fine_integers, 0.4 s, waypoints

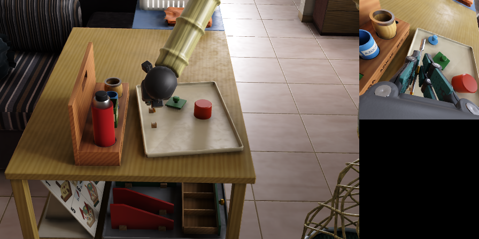R 798 -10 95, 28 -72 -64, -93 -36 0, 10. Camera 501 1185 838, 14 -82 -56, -98 -19 3
79779,-980,9524,20454,-13959,9556,1041

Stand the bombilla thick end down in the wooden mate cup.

82141,-2789,17575,23565,-15706,5084,0
